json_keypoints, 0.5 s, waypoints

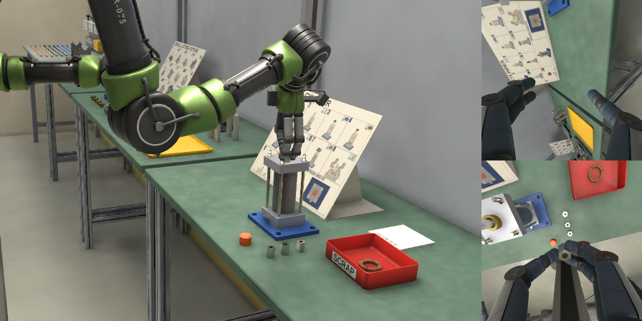R 512 -106 231, 1 0 -100, -18 -98 0, 5, tips 0 -11 144, 12 13 146, -12 11 146. L 363 227 188, 81 14 -56, -58 29 -77, 80, tips 0 49 145, 12 -48 147, -12 -48 147. Base. Camera -93 -1100 569, 43 85 -30, 90 -44 4
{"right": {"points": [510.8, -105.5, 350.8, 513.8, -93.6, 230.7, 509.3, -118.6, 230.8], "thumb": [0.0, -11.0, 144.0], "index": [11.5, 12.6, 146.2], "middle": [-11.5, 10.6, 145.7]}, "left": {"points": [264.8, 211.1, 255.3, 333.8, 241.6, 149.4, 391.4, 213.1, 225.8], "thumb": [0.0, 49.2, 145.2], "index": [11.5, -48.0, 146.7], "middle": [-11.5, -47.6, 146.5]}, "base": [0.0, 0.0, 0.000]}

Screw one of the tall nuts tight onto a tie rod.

{"right": {"points": [549.0, -26.1, 388.6, 551.4, -16.8, 268.6, 547.8, -36.5, 268.7], "thumb": [0.0, 2.3, 138.7], "index": [11.5, -0.9, 140.2], "middle": [-11.5, 0.5, 141.7]}, "left": {"points": [264.5, 211.5, 254.9, 333.3, 242.1, 148.9, 391.2, 213.4, 225.6], "thumb": [0.0, 49.4, 145.2], "index": [11.5, -47.6, 146.4], "middle": [-11.5, -47.3, 146.4]}, "base": [-0.2, 0.3, -0.001]}
